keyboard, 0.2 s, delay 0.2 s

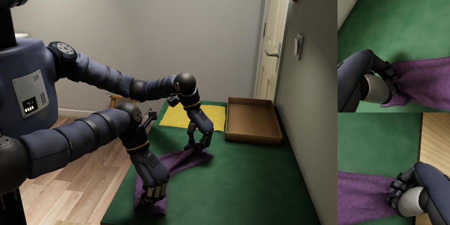R -47 519 676, -23 97 13, 84 26 -47, 0, tips 16 44 122, 21 58 126, 5 57 124, -12 53 122, -27 55 110. L 91 520 931, -23 96 13, -84 -26 48, 0, tips 16 -44 122, 20 -57 126, 4 -55 124, -12 -50 122, -28 -52 109. Base. Camera 1360, 0 39 92, 100 -1 0

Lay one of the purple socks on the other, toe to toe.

R> f1 z24 thumb -1 -21 4 index 0 14 2 middle -1 11 1 ring 0 6 -1 little 1 8 0 L> z23 thumb -2 21 4 index 1 -17 3 middle 0 -12 2 ring 0 -16 1 little 0 -11 0
